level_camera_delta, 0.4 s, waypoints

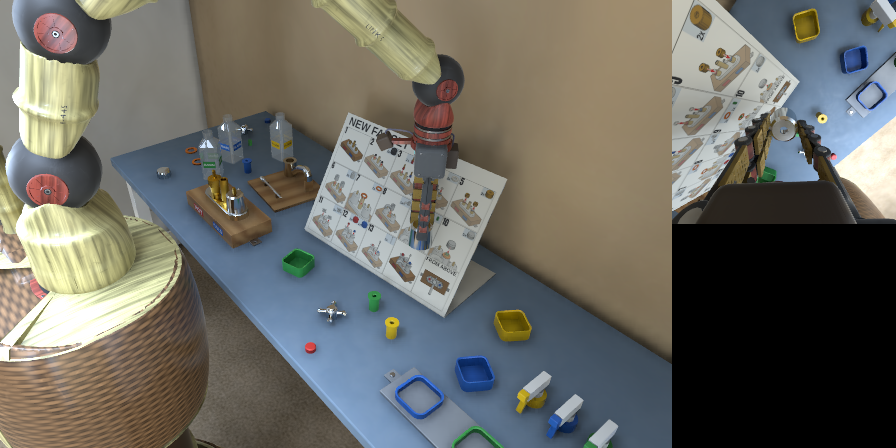R 163 608 843, 0 100 0, -13 0 -99, 40. Base. Camera 809, 0 59 81, 100 0 0

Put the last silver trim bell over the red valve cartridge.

R370500594501500501490 B500500500
